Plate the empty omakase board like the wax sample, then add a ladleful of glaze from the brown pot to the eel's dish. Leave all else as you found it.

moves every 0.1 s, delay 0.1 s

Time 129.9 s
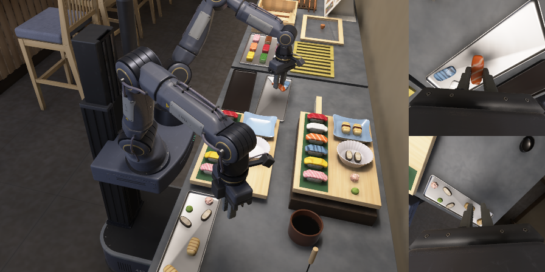C540 R521682393501600500544500410016e463613446 L583708582501600500419500442025e513624609

L464486455500488500500
L463493453500488501500
L463497454500489501500
L463499453499489500500
L463499453499488500500
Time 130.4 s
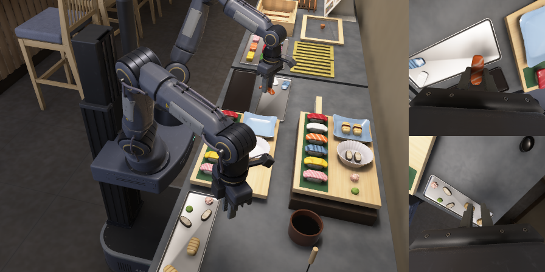C540 R521682393500600500544500410016e464613446 L565701560500600501432501427025e505617603

L463499453499488500500
L462499453500488500500
L463500454500488500500e511501487
L464500453499488501500
L463500453499488501500
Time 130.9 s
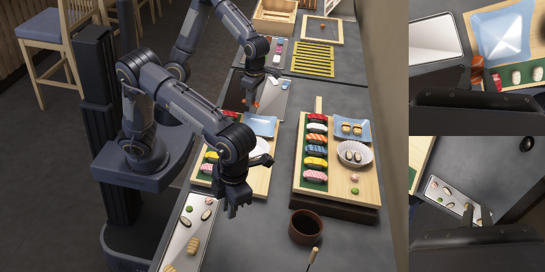C540 R521682393501600500544500410016e464613446 L547701535501600501449501414025e506616597

L463500453500488500500
L464501455500489500500
L465504456499489500500
L469507461499490500500
L476513471499491500500
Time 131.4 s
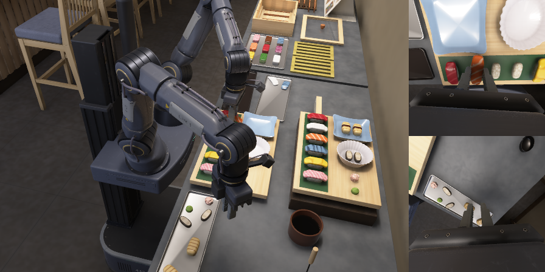C540 R521682392501600500544500410016e464613446 L529702511501600501467501406025e513616583

L485518482499494500500
L492518492
L497514498500499500512
L499508501
hold
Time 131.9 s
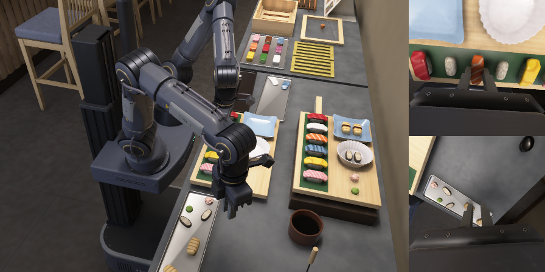C540 R521682392501600500544500410016e464613446 L521710502501600501476501403025e517618572

L500499501499500500500
hold
hold
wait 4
L500500502
hold
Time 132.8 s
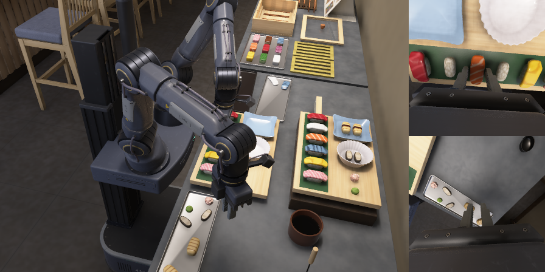C540 R521682392501600500544500410016e464613446 L522711502500600500476500403037e517618572

L500500502
hold
hold
L501487505500502500500
L505475512500504500500
L514475527500508500500
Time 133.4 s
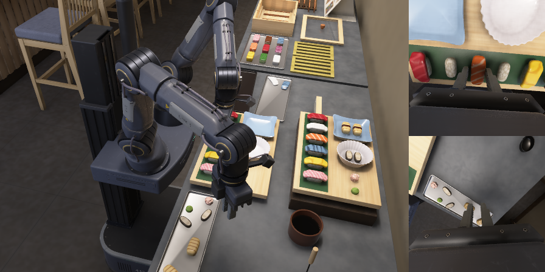C540 R521682392501600500544500410016e464613446 L522709503500600500475500403037e517618574

L523484542500511500500e487496539
L527492551500513500500
L528496552500514500500
L528499552501514500500
L528499551501514500500
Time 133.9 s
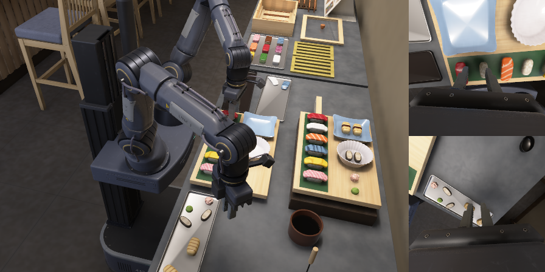C540 R521682393501600500544500410016e464613446 L533702523500600499457500410037e508615592

L528499552501514500500
L528499552500514500500
L528500552500514500500
L528500551500514500500
L529500552501515499500
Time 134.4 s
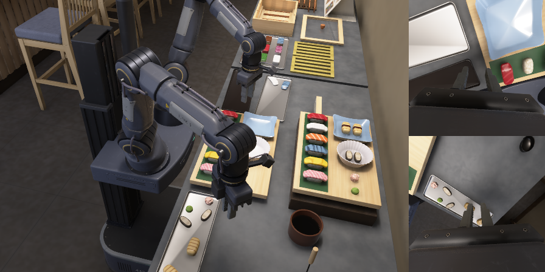C540 R521682393501600500544500410016e464613446 L548702548500600499437499422037e497614601

L529499551501515499500
L528500551500514500500
L528501552500514500500
L528502551501514499500
L528503551501514499500
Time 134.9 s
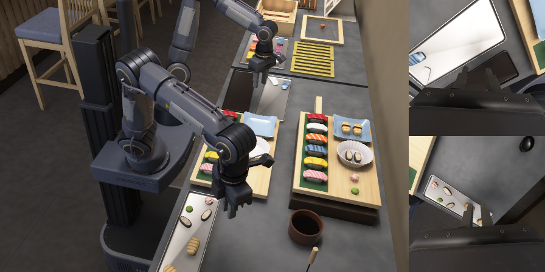C540 R521682393501600500544500410016e464613446 L562702575500600499420499440037e496615605

L527505550500514500500e515511513
L528506550500514500500
L528507550500514499500
L526508548501513499500
L522508542501512499500
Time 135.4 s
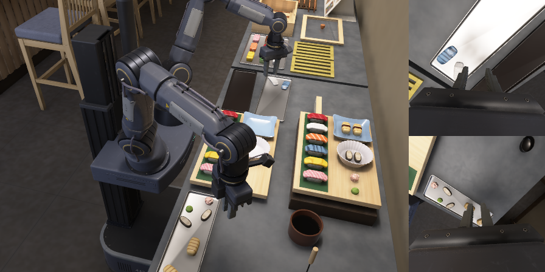C540 R521682393501600500544500410016e464613446 L577705600500600499408500462037e503620611

L518507533501509500500
L511504520500506500500
L504501507
hold
hold
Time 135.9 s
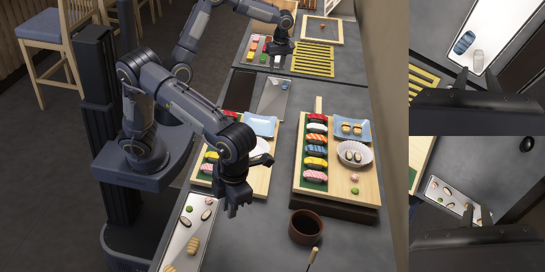C540 R521682393500600500544500410016e464613446 L585708615500600499403499475037e510626615

hold
hold
L498499499
hold
L499499499
hold
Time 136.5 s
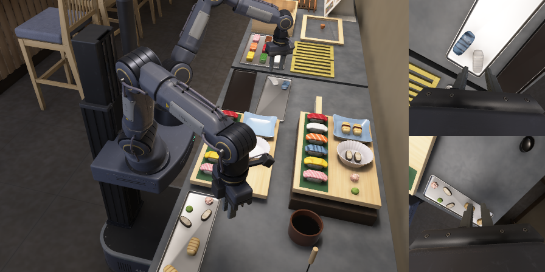C540 R521682393501600500544500410016e464613446 L584708614500600500403500475037e510626615

hold
L498513500500497500500
L497525500500495500500
L497531500500495500500
L498527500
L498521500
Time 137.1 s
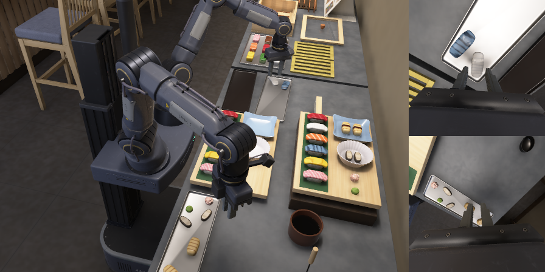C540 R521682393500600500544500410016e464613446 L584716614500600500405500470037e512627616

L499515500
L499508500
hold
hold
L499498500500500500487
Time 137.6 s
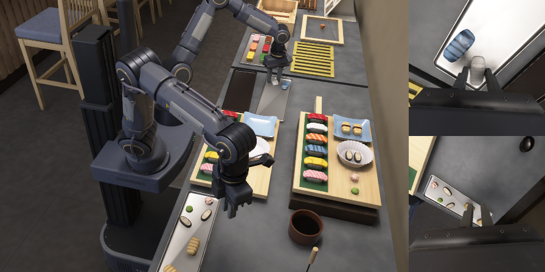C540 R521682393501600500544500410016e464613446 L584723614500600500405500469037e514629617

hold
hold
hold
hold
hold
hold
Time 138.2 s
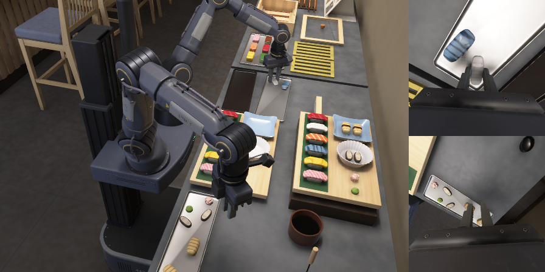C540 R521682393501600500544500410016e464613446 L584723614500600500405500469025e514629617

hold
L499487500500499500500
L498473498500496500500
L493460489500492499500
L486457478500489499500
L479464467500487500500
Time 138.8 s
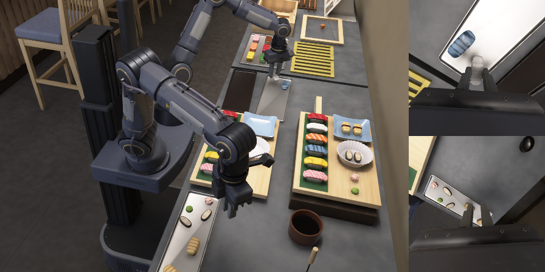C540 R521682393500600500544500410016e463613446 L583713612500600500407500464025e510626615

L473474458500486501500
L470484452500486501500
L469491451500487500500
L469496451500487500500
L468499450500486500500
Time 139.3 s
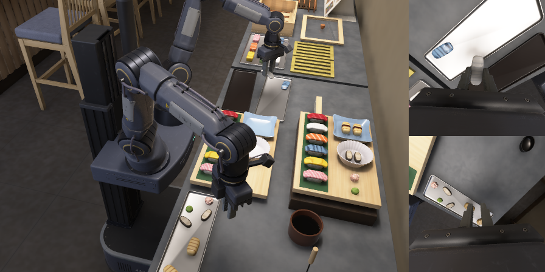C540 R521682393500600500544500410016e464613446 L570701592500600501418501443025e498616607

L469500451499486500500
L470499451499486500500
L469499452499486501500
L469499451500486501500
L470500452500486500500
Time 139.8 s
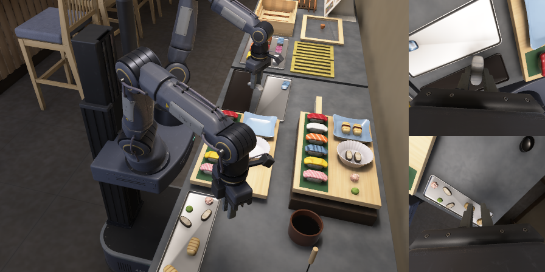C540 R521682393500600500544500410016e464613446 L555701566500600500434501425025e492613603

L470500451500487500500
L469500451499487500500e515502495
L469500451499486500500
L469501453499486501500
L470501452499486501500
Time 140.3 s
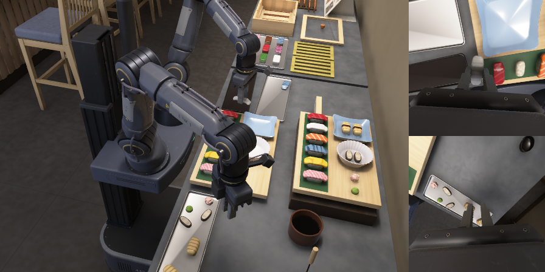C540 R521682393501600500544500410016e464613446 L540701540501600501454501411025e498614600

L472504455499487500500
L475507460499488500500
L480513470500491500500
L488517482500493500500
L494518492
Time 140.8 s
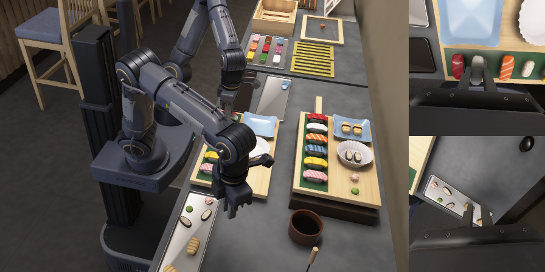C540 R521682392501600500544500410016e464613446 L526705519500600501473501404025e509615588

L498514498499499500512
L499508501
hold
hold
hold
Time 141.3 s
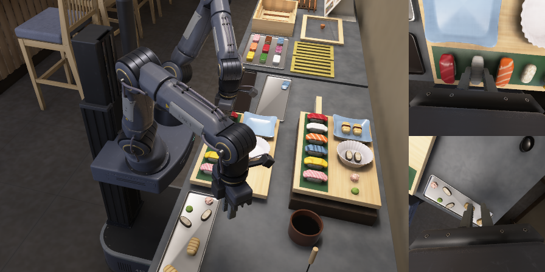C540 R521682392501600500544500410016e464613446 L525711517500600501476501403027e513616585

hold
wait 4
L500500502
hold
hold
hold
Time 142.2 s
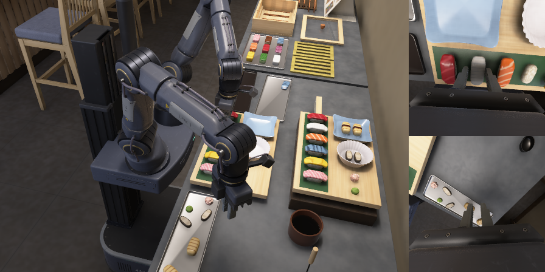C540 R521682392501600500544500410016e464613446 L525711517500600500476500403037e513616585

L502487504500497500500
L507476510500494500500
L518476523500489500500
L528485536500484500500
L534492544500481500500
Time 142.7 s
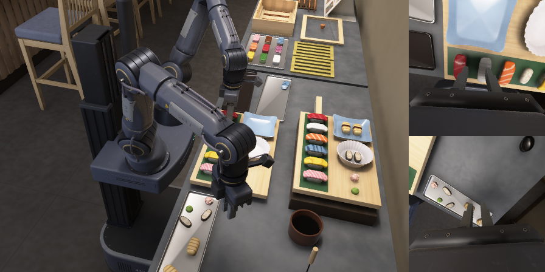C540 R521682392501600500544500410016e464613446 L530703523500600501487501401037e508614590

L535495545500481500500
L536498546500480500500
L536499545500480500500
L536500545500480500500
L536499545500480499500
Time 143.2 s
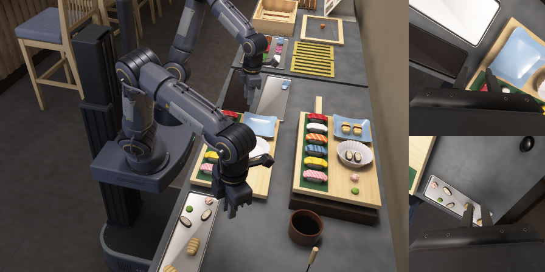C540 R521682393501600500544500410016e464613446 L549702546499600500522500402037e499614598

L534499544501481499500
L535500545501481500500
L535500544500481500500e512507507
L536501546500480499500
L535501544500480499500
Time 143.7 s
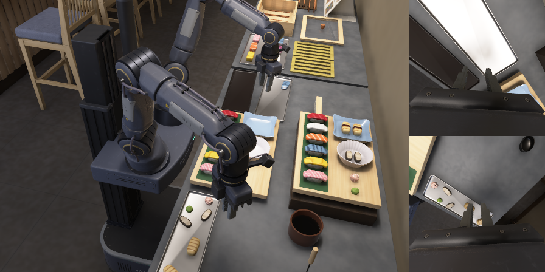C540 R521682393501600500544500410016e464613446 L567702569499600499554500416037e501615601

L535502544501480500500
L535503544501481500500
L535504544500481499500
L535505543500481499500
L533506541500482500500
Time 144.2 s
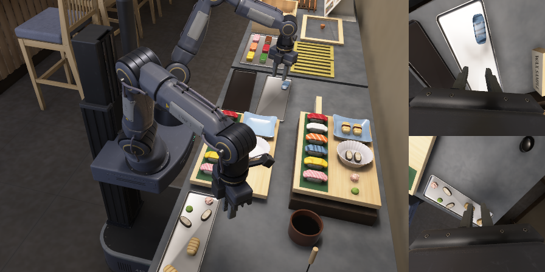C540 R521682393501600500544500410016e464613446 L586703592500600500580500440037e511621604

L528506536500484500500
L523505530500486499500
L513503517501492499500
hold
hold
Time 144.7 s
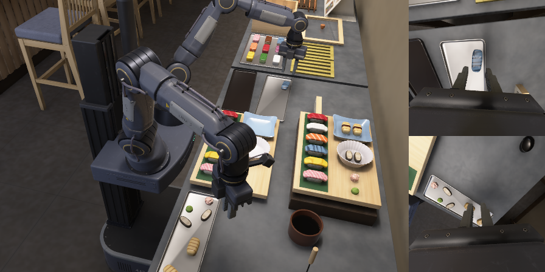C540 R521682393501600500544500410016e463613446 L597706606499600500591500459037e521628606

hold
hold
hold
L499499499
hold
L498499499
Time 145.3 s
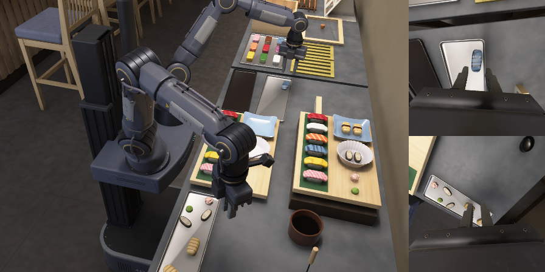C540 R521682393501600500544500410016e463613446 L597706606500600500591500459037e521628606

hold
L499499500
hold
L499506500
L498519499500499500500
L498528499e506508505
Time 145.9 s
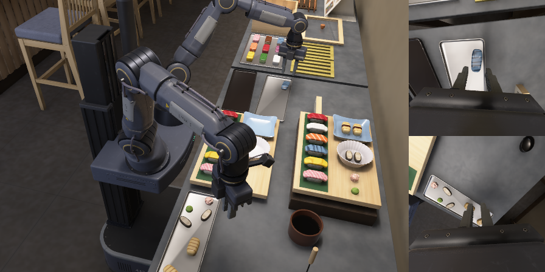C540 R521682393501600500544500410016e463613446 L597708605500600500591500459037e521628606

L498529500
L499524500
L499519500
L497511501
L493504503
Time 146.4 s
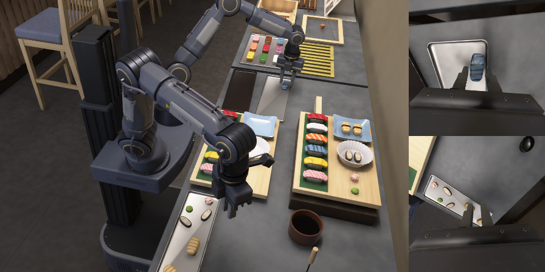C540 R521682393501600500544500410016e463613446 L597721605500600500591500460037e524631608

L492500504
L493499503
L495501502
L498504501
L499504500
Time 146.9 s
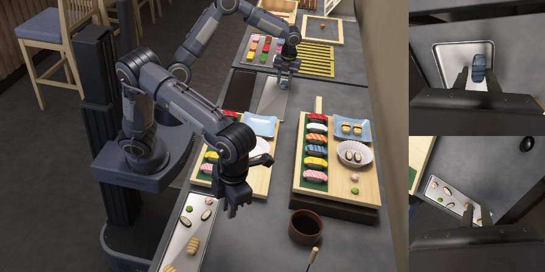C540 R521682393501600500544500410016e463613446 L594722606500600500591500460037e523630608

hold
L499500500
L499499500500500500487
hold
hold
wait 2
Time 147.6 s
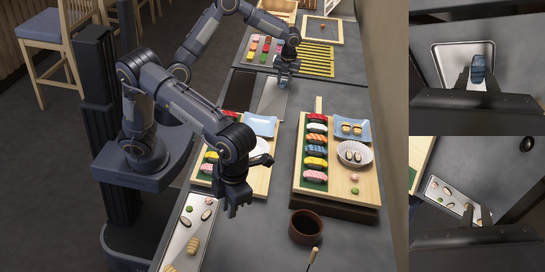C540 R521682393501600500544500410016e463613446 L594723606500600500591500460029e523631608

hold
hold
hold
L499486500500501499500
L498472498500504499500
L492459489500509500500
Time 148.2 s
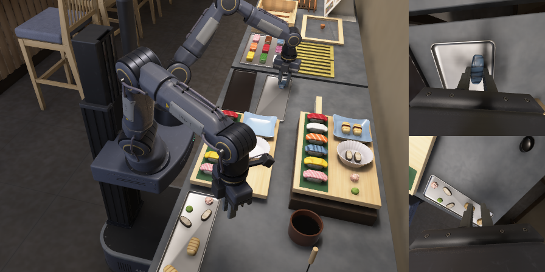C540 R521682393500600500544500410016e463613446 L594721606500600500591500459024e522630608

L485458478500513500500
L477463465500515500500
L471474457500516500500
L468485453500516501500
L468492451500516500500
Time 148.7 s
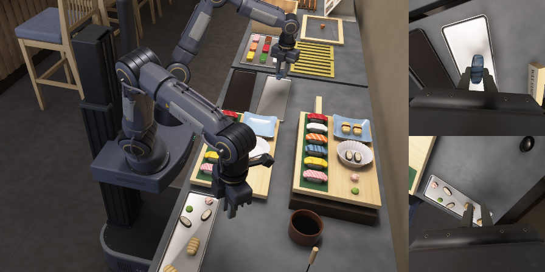C540 R521682393500600500544500410016e463613446 L586703594500600500580500440024e511621605

L467497450499516500500
L467499450499515500500
L467499451500515501500
L468499451500515501500
L467500451500516500500e499498496
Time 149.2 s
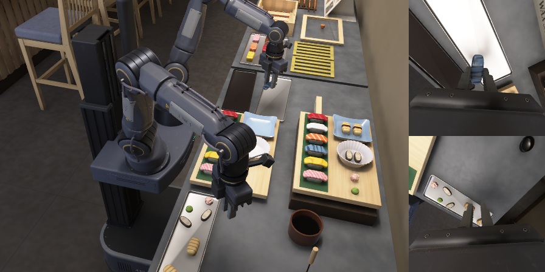C540 R521682393500600500544500410016e464613446 L570701568500600500561500421024e503616601

L466500450499516500500
L468499452499515500500
L468499451499516501500
L467500450500516501500
L467500451500515500500
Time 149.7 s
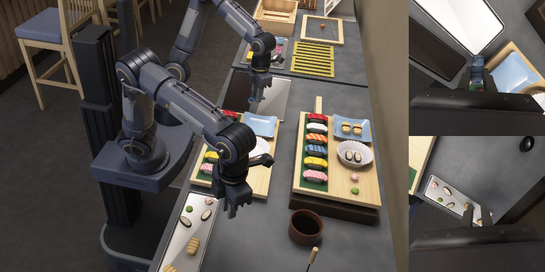C540 R521682393501600500544500410016e464613446 L553701542500600500536500407024e504615597

L467499451500515500500
L467499450499516500500
L468499452499516500500
L467500452499516500500e520506471
L467501451500515500500
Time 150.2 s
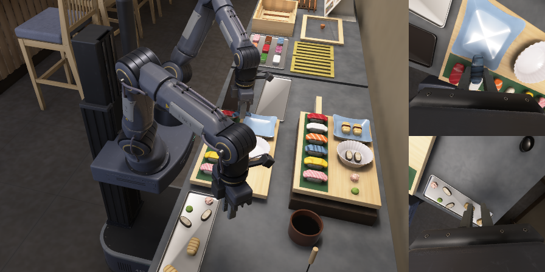C540 R521682392501600500544500410016e464613446 L537701517500600500509500400024e512616586

L468502452500515500500
L469504454499515500500
L473507460499513501500
L480513470499510501500
L487518482500507500500
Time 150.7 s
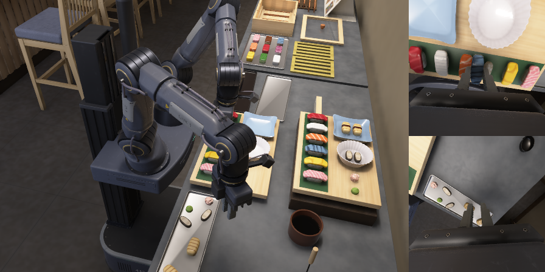C540 R521682392501600500544500410016e464613446 L521703493500600500483500401024e520620567

L494517493499504500500
L497513499499502500512
L500507501
hold
L500500501
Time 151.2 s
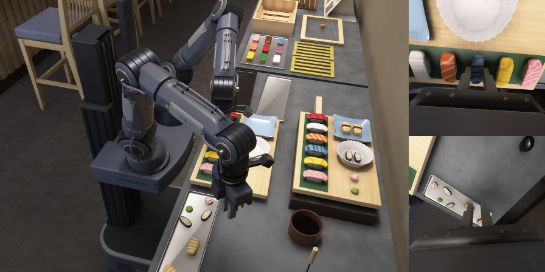C540 R521682392501600500544500410016e464613446 L518711487500600500476500403025e522622560

hold
hold
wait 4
L499499502
hold
hold
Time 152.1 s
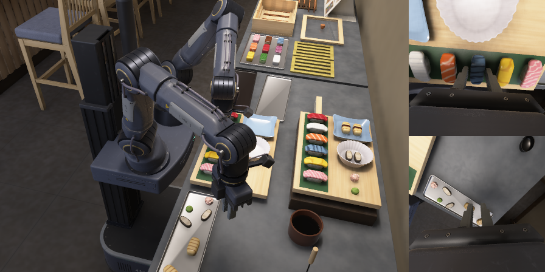C540 R521682392501600500544500410016e464613446 L518711488500600500476500403036e522622560

hold
R492504497500508500524 L502486505e499498508
R484509492500515500500 L505474512e496494518
R480512490500519500500 L511471528e491490533
R480512491500519500500 L518479543e488489543
R480512490500520500500 L522484553e484490549
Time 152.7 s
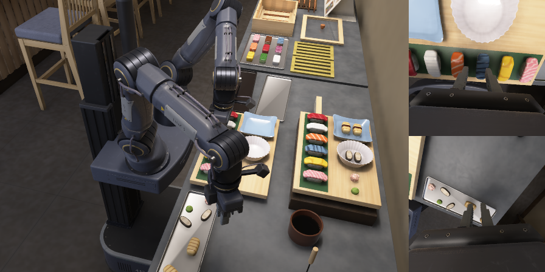C540 R516686390500600500529500404018e462613445 L520703492500600500476500403036e520620567

R480511490499519500500 L523488554
R480512489499520500500 L523490554
R480512490500519500500 L523491554
R480512490500519500500 L523491554
R480512490500520500500 L524491555
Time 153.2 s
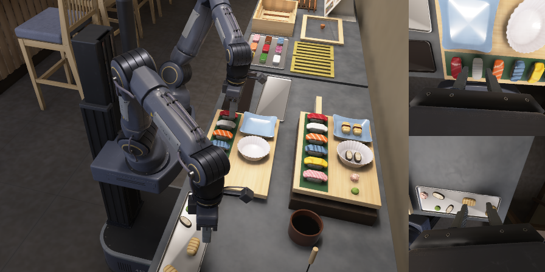C540 R506692384500600500495500400040e461613445 L532697519500600499476499403036e509615591

R480512489500520500500 L523492555
R480512489500519500500 L523492555
R481512490500519500500 L523492553
R481512490499519500500 L523491553
R481512489499519500500 L523491554
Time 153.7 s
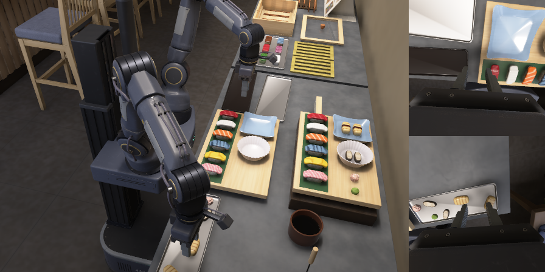C540 R496699378500600500461500408040e462614443 L544693547499600499476499403036e492613601

R480512489500519500500 L523492554501500499500
R479512489500520500500 L524492555
R481511490500518500500 L523492554
R488507494500512500500 L523491554
R495502499 L523491553
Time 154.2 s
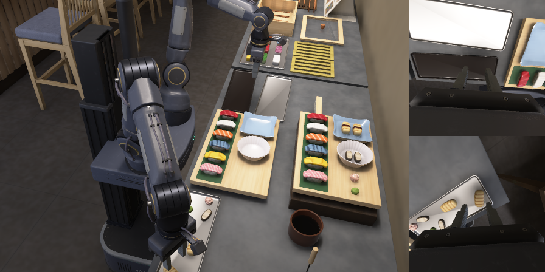C540 R487706372500600500432500426040e464615440 L557688574500600500476500403036e486612603

L523492553
R499499501 L523492554
L522492553
L522492551
L519493545
